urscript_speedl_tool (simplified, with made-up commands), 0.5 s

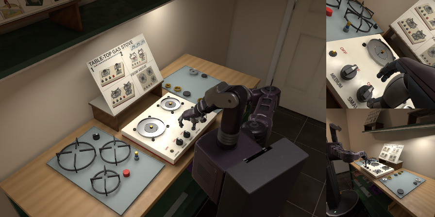R 119 959 1021, 0 100 1, -92 -1 40, 43, tips 13 11 105, 20 67 106, 5 67 105, -8 34 55, -18 33 50. Base. Camera 1873, 0 64 77, 100 0 0

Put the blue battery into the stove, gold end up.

speedl(in_tool([0.000, 0.000, 0.000, 0.00, 0.00, 0.00]), a=5)
rq_move(79)
set_thumb([0.000, -0.040, -0.002])
set_index([-0.011, 0.039, -0.002])
set_middle([-0.001, -0.062, -0.073])
set_ring([0.000, 0.000, 0.000])
set_little([0.000, 0.000, 0.000])
set_base([0.000, 0.000, 0.000])
